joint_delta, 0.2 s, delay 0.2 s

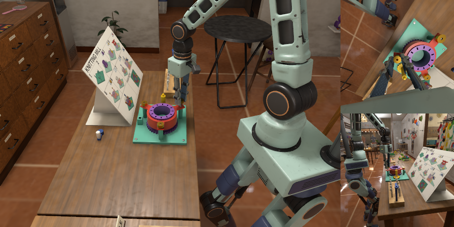R joints 74 15 19 124 -7 42 -172, 237 -319 977, 0 0 -100, 85 52 0, 24. Torso joints 378. Base. Camera 532 463 1573, -24 -74 -63, -95 30 0

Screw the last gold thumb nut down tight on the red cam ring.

R499507497503497491502476
